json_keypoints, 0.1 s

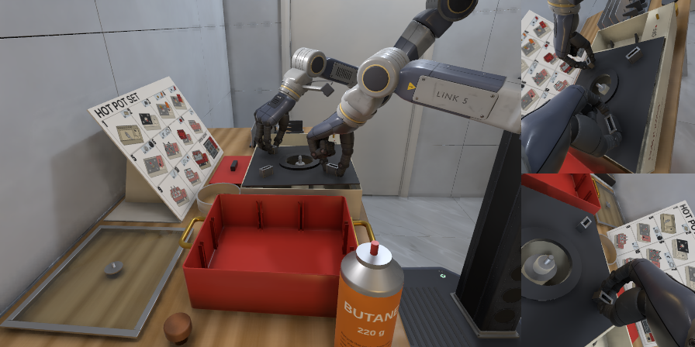R 588 1 100, 12 -12 -99, 78 63 2, 8, tips 16 35 124, 25 57 126, 7 58 125, -10 43 56, -22 42 51. L 454 164 107, -1 4 -100, -63 77 4, 14, tips 18 -27 124, 18 -67 125, 6 -45 62, -10 -43 56, -22 -42 51. Base. Camera 573 788 399, 6 -90 -43, -100 -4 -5
{"right": {"points": [574.1, 15.1, 218.2, 577.5, -8.1, 99.7, 599.3, 9.6, 100.2], "thumb": [16.0, 34.5, 124.1], "index": [25.3, 57.3, 125.8], "middle": [6.6, 57.9, 125.0], "ring": [-10.4, 43.2, 55.6], "little": [-21.9, 41.8, 50.9]}, "left": {"points": [455.7, 159.7, 227.0, 443.5, 177.3, 107.7, 465.0, 151.1, 106.4], "thumb": [18.1, -27.1, 124.3], "index": [18.1, -66.7, 125.5], "middle": [6.3, -45.3, 62.4], "ring": [-10.4, -43.2, 55.9], "little": [-22.0, -41.8, 50.6]}, "base": [0.0, 0.0, 0.000]}

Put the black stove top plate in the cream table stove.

{"right": {"points": [573.3, 15.3, 216.9, 581.6, -6.1, 98.7, 597.1, 6.5, 99.2], "thumb": [19.7, 62.9, 111.7], "index": [21.2, 42.4, 119.7], "middle": [5.3, 44.6, 118.1], "ring": [-10.6, 43.6, 55.3], "little": [-21.5, 41.8, 50.9]}, "left": {"points": [454.6, 160.3, 222.7, 448.5, 171.7, 103.0, 461.1, 156.3, 102.5], "thumb": [19.8, -54.5, 114.2], "index": [19.3, -40.4, 115.6], "middle": [6.3, -44.5, 62.9], "ring": [-10.7, -42.7, 55.7], "little": [-21.3, -41.0, 51.3]}, "base": [-0.1, 0.0, 0.000]}
